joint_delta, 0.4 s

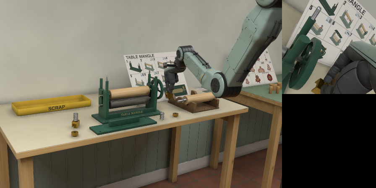R joints 61 25 84 -6 -67 5, 408 -602 119, -1 -10 -99, 40 -91 9, 0, tips 20 44 148, 22 67 150, 8 54 76, -13 52 67. Torso joints 662. Base. Camera 363 1103 558, 11 -96 -27, -99 -13 5

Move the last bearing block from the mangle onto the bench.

R499487442494573513500t502511497i502490496m500500500r500500500 B500500500
